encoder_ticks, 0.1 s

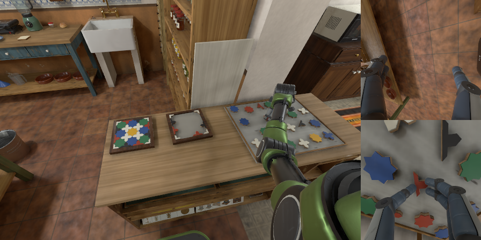R joints 38 48 57 -11 -67 -163, 624 -676 836, -1 2 -100, -58 82 2, 17, tips 0 -18 146, 12 16 147, -12 16 146. L joints 73 -20 119 0 -112 -1, 166 491 651, 13 42 -90, -27 -85 -44, 126, tips 0 75 145, 12 -74 147, -12 -74 146. Torso joints 494. Base. Head -12 47. Camera 111 -18 1499, 66 -14 -73, -21 -98 0
2486,2590,2698,1925,1283,194,17,0,-18,146,12,16,147,-12,16,146,2876,1815,3397,2048,776,2042,126,0,75,145,12,-74,147,-12,-74,146,494,0,0,2048,1911,2584

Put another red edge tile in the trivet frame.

2486,2590,2695,1925,1285,195,10,0,-16,146,12,11,147,-12,13,146,2876,1815,3397,2048,776,2042,126,0,75,145,12,-74,146,-12,-74,146,494,0,0,2048,1912,2584
